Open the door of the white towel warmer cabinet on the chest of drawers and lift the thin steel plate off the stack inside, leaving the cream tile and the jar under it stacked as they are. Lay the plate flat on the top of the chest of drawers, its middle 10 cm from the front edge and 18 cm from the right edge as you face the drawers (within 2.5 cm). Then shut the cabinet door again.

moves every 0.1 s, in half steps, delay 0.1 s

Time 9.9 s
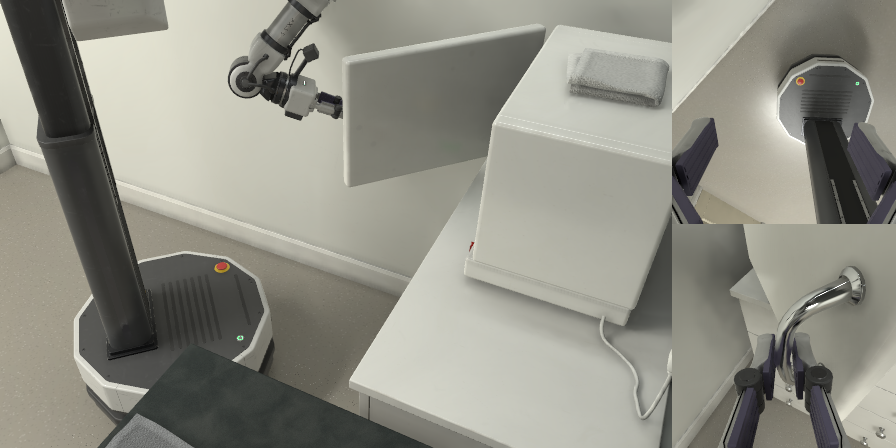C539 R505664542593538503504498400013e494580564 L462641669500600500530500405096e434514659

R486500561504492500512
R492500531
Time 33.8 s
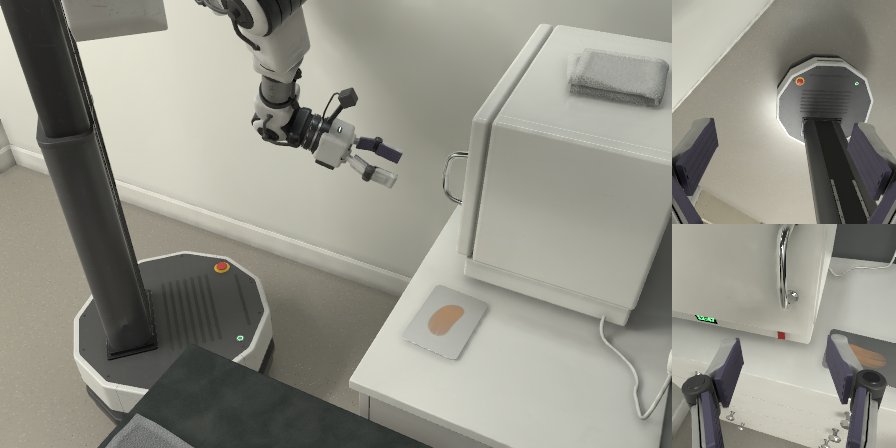C539 R523661484591538483482500402065e476573455 L462641668500600500530500405096e434514660

hold
hold
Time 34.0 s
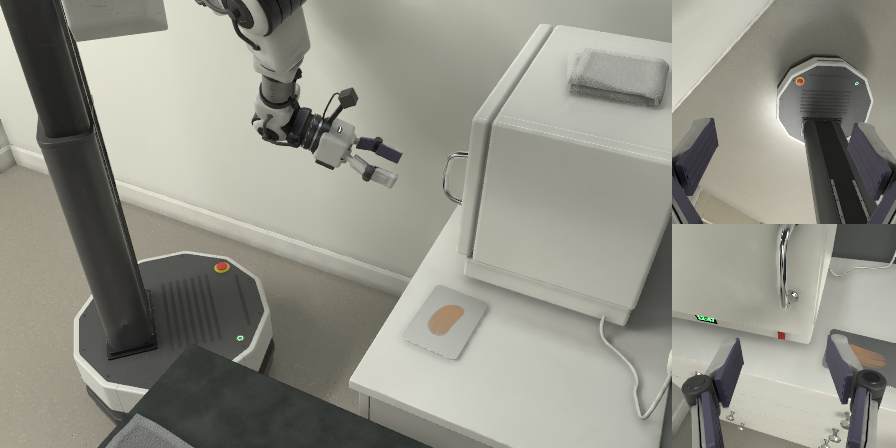C539 R523661484591538483482500402065e476573455 L462641668500600500530500405096e434514660

hold
hold
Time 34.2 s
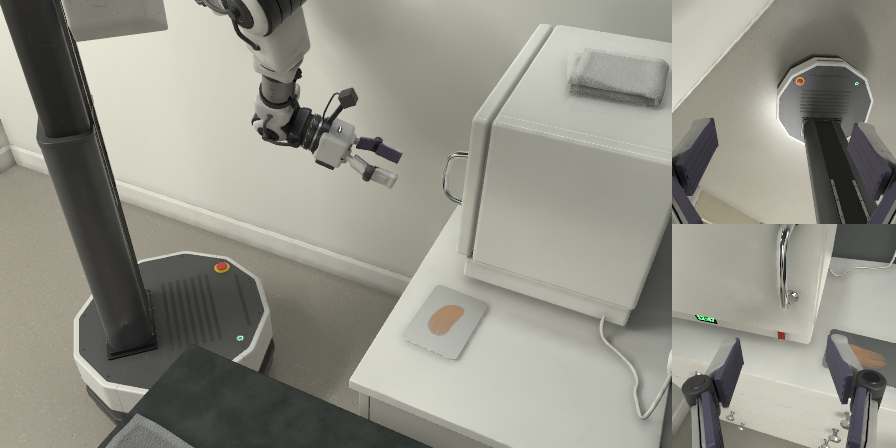C539 R523661484591538483482500402065e476573455 L462641668500600500530500405096e434514660

done
